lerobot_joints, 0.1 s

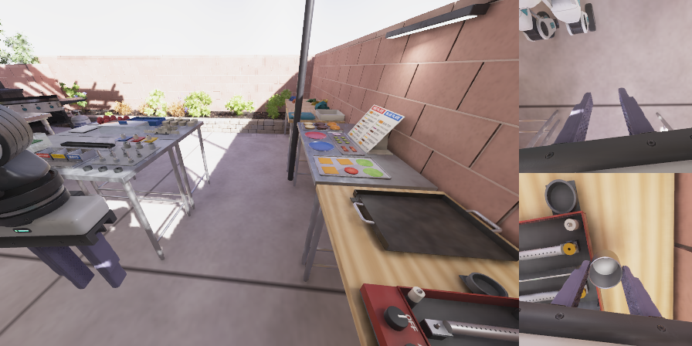R joints 78 112 -77 88 -86 92 1, 219 -674 990, 0 0 -100, -42 -91 0, 55. L joints 114 68 -93 128 -71 100 -118, 328 270 1065, 1 0 -100, 0 100 0, 47. Torso joints 387. Base. Camera 156 -3 1379, 85 -3 -52, -3 -100 0
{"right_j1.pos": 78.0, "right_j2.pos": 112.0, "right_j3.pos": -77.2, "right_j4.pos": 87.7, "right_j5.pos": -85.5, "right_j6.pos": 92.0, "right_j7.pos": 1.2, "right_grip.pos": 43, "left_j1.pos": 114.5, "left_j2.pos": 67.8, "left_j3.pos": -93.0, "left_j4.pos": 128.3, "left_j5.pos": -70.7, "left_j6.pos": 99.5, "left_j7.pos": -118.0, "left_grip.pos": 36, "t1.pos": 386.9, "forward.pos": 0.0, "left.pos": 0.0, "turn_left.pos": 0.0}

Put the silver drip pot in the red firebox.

{"right_j1.pos": 78.0, "right_j2.pos": 111.9, "right_j3.pos": -77.2, "right_j4.pos": 87.6, "right_j5.pos": -85.5, "right_j6.pos": 92.0, "right_j7.pos": 1.2, "right_grip.pos": 39, "left_j1.pos": 114.4, "left_j2.pos": 67.6, "left_j3.pos": -93.1, "left_j4.pos": 128.0, "left_j5.pos": -70.7, "left_j6.pos": 99.5, "left_j7.pos": -118.1, "left_grip.pos": 36, "t1.pos": 386.9, "forward.pos": 37.9, "left.pos": -0.9, "turn_left.pos": -2.8}
